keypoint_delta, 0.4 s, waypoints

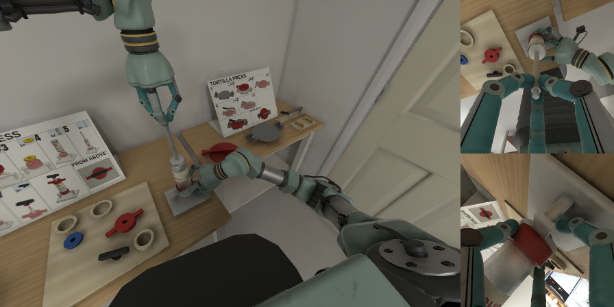R -154 524 366, -79 62 5, 25 39 -89, 61, tips 0 -35 146, 31 18 147, -37 25 148. L -165 227 364, 0 100 0, 74 0 67, 6, tips 0 10 146, 10 -6 146, -10 -6 146. Base. Camera 576, 0 69 72, 100 0 0

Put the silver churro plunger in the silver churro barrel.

R502502499504506487497494514t500518494i499501500m518486496 L501511500494499496504499505t500488494i486509491m513507493 B500500500
